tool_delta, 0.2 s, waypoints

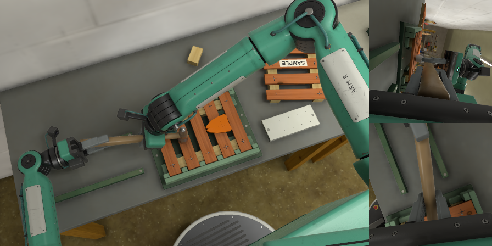R -118 973 304, -37 93 -4, -12 0 99, 20. L -223 966 295, 94 -2 33, -3 -100 1, 32. Base. Camera 1060, 0 94 34, 100 0 0

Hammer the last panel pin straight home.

R500498500500500499480 L500501500497500499468
